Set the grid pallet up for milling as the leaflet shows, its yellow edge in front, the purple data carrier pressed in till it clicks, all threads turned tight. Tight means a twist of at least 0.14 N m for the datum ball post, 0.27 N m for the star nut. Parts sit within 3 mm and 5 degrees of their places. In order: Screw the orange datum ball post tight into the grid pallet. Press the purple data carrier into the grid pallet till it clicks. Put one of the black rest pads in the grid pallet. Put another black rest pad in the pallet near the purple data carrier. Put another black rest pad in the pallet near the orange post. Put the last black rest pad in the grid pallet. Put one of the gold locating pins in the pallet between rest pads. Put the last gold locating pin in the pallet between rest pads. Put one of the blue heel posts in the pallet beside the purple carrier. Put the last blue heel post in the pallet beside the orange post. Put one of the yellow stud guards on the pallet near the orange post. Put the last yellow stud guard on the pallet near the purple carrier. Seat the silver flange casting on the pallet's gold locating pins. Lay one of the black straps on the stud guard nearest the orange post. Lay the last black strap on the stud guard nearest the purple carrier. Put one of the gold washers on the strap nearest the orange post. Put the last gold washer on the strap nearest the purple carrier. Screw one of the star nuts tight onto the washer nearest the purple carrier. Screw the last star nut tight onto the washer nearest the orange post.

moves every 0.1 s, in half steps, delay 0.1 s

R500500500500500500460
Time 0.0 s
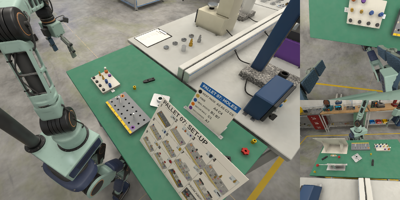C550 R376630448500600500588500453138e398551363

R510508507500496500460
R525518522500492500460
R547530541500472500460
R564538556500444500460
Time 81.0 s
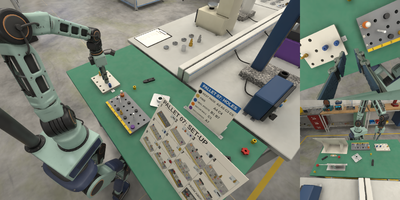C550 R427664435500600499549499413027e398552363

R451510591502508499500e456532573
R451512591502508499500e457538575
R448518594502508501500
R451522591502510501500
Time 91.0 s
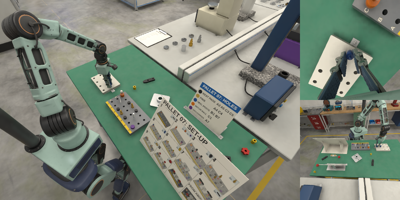C550 R428688443500600500487500401019e389563386

hold
R500490500
R500468500
R505442494
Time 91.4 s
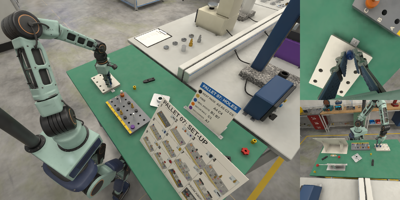C550 R428685443500600500487500401019e389562384

R516422477
R529420456
R544434435
R553450422
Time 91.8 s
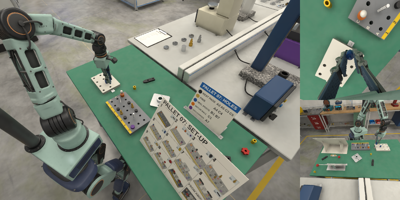C550 R434669435500600501487501401019e394554370

R559462414
R558472413
R559480410
R561486408
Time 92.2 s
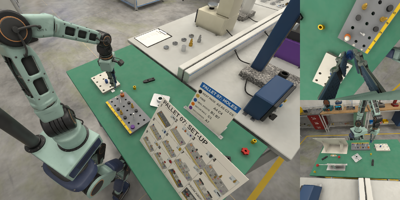C550 R447662416500600501487501401019e405549352

R563490407
R561494408e542500423
R559498410e536504429
R561504409e528506438
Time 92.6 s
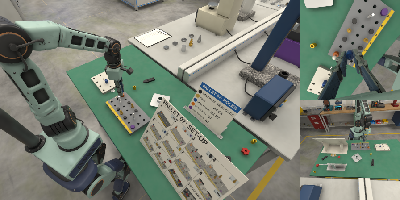C550 R461661396499600501487501401019e415548334

R561508409e517506451
R561514409e512504463
R561520409e509504481
R556534419e512502497
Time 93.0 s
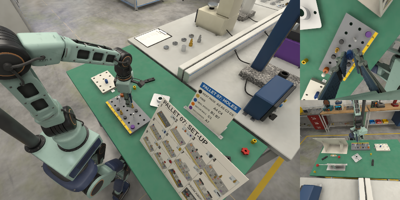C550 R474664377499600501487501401019e419549325

R544550437e532506495
R532562458e550512486
R515564481e552516485
R503552497
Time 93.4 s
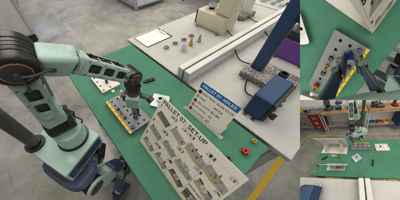C550 R481676367499600500487500401019e429552322

R501532502
R501514502
R500506500
hold
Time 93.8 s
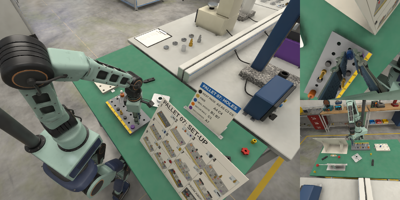C550 R481681367500600500487500401019e432554322

hold
hold
R501502502
R501506502
R502510501
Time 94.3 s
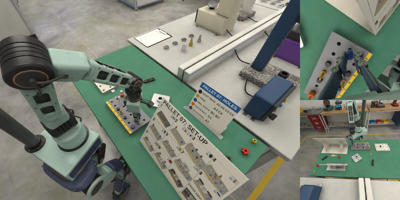C550 R481682367500600500487500401019e433554321

R502510499
R500510500
R498512501
R500512500
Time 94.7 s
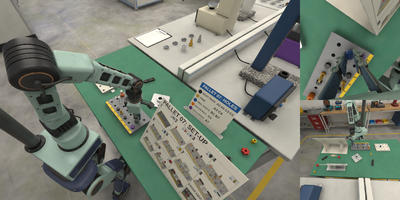C550 R481684367500600500487500401019e436555321

R498512501
R498512501
R500508500
R500504500
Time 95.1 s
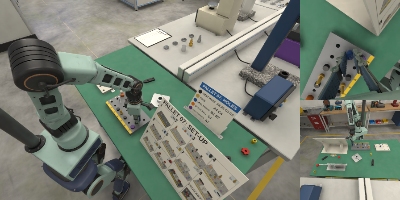C550 R481687367500600500487500401019e437555321

hold
hold
R501500502500500500512
hold
hold
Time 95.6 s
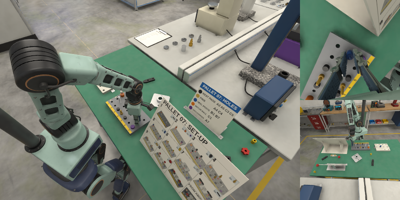C550 R481687367500600500487500401022e438556321

R499500498
R499496498
R500478500
R500454500
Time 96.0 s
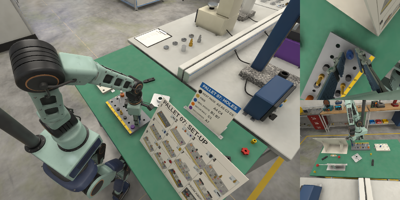C550 R481686367500600500487500401031e436555321

R500426500
R497410503e412470540
R484418525e420476546
R464440550e453490518
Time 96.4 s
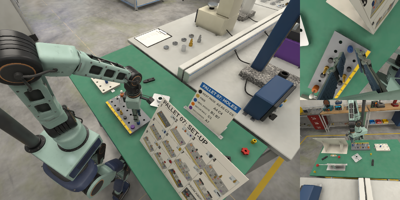C550 R481670368501600500487500401031e419549327

R451458568e479496498
R444470581e490498503
R438480589e493498521
R439486591e491496534
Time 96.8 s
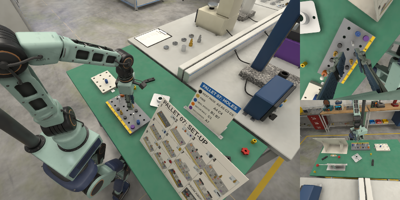C550 R470661383501600500487500401031e416549329

R436490589
R437494591
R439498591
R440502588
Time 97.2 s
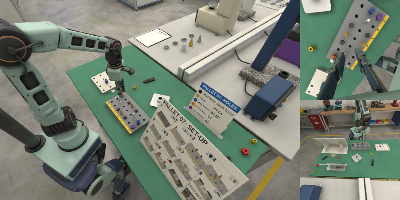C550 R456659403501600499487499401031e411548341

R440506588
R441508590
R442512587
R441516590e453520576
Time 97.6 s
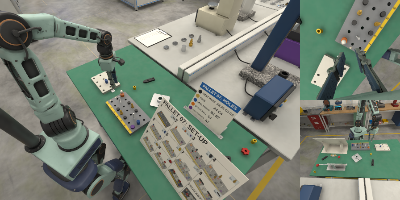C550 R443661422500600499487499401031e402550357

R442520587e453524576
R442524587
R445534583
R444544581
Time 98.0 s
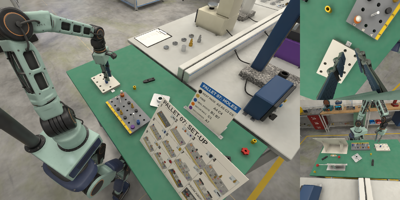C550 R430666440500600499487499401031e392556374

R455562567
R470576548
R485574527502500501500
R496562509
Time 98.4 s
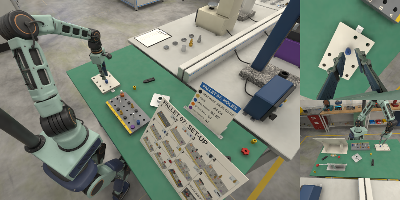C550 R420680453500600499487499401031e387565388

R502540499
R502522499
R502510499
hold
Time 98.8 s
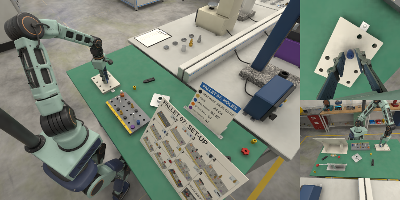C550 R420688454500600500487500401031e387567391

hold
R500500500500500500469
R500500500
hold
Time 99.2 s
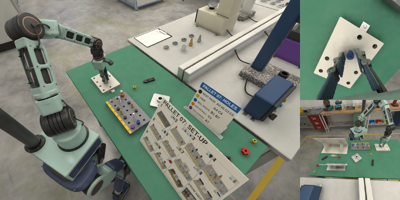C550 R420688454500600500487500401028e387567391

hold
hold
hold
R500498500
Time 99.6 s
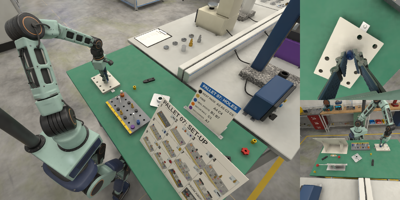C550 R421688454500600500487500401019e387567391

R500480500
R499456498
R511444480
R526442459
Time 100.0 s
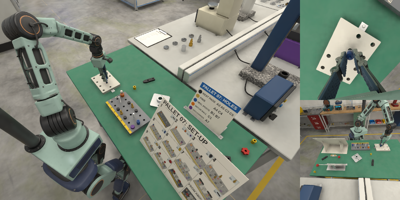C550 R421680452500600500487500401019e388563386

R539454435e518462441
R550468415e524464437
R554486407
R554496407
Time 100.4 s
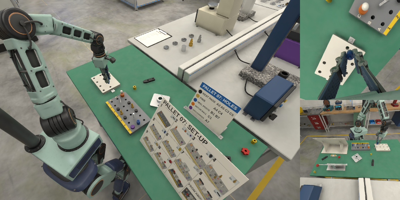C550 R431673436500600501487501401019e394555372

R554508407
R554518412
R544528429
R528534452
